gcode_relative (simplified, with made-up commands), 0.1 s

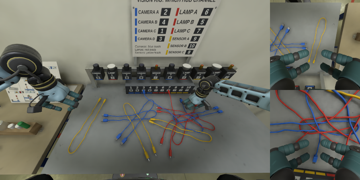R 464 -376 47, -1 -1 -100, -20 98 -1, 24, tips 19 -20 109, 19 20 109, -19 20 109, -19 -20 109. L 345 286 237, -1 0 -100, 0 100 0, 25, tips 19 21 109, 19 -21 109, -19 -21 109, -19 21 109. Base. Head 0 47. Camera 132 0 575, 68 0 -73, 0 -100 0

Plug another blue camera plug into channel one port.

T1 G91 G1 X0.0 Y0.0 Z0.0 A0.0 B0.0 C0.0 S24.7
T2 G91 G1 X0.0 Y0.0 Z0.0 A0.0 B0.0 C0.0 S25.6
